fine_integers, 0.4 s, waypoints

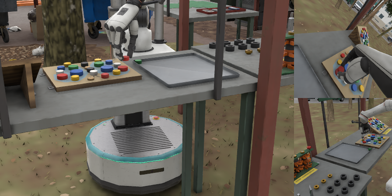R 653 -198 84, -1 1 -100, 54 -84 -1, 12, tips 21 43 177, 22 89 178, 9 64 89, -15 60 80, -31 59 73. Camera 2175 -516 483, -90 24 -35, 26 97 -1
65341,-19757,8441,-29996,-8846,60,1247,2129,4272,17658,2161,8907,17801,924,6390,8917,-1455,6032,8009,-3104,5930,7268

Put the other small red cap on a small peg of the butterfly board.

70736,-30548,7960,-30130,-8842,-57,0,2193,5048,17469,2241,8190,17607,912,6357,8946,-1475,5998,8048,-3022,5874,7315
